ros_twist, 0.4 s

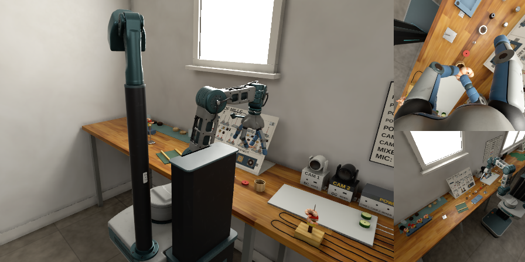R 13 -488 1102, 7 1 -100, -17 -99 -3, 9, tips 0 -14 156, 102 0 154, 0 15 157, -102 0 153. Base. Camera -623 487 1558, 68 -66 -33, -69 -72 2

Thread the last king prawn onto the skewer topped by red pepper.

twist: {linear: {x: 0.000, y: 0.000, z: 0.000}, angular: {x: 0.00, y: 0.00, z: 0.00}}
gripper: {position: 0.000}
thumb: {thumb_x: 0.000, thumb_y: 0.000, thumb_z: 0.000}
index: {index_x: 0.000, index_y: 0.000, index_z: 0.000}
middle: {middle_x: 0.000, middle_y: 0.000, middle_z: 0.000}
ring: {ring_x: 0.000, ring_y: 0.000, ring_z: 0.000}
cmd_vel: {linear: {x: 0.247, y: 0.001}, angular: {z: 0.014}}
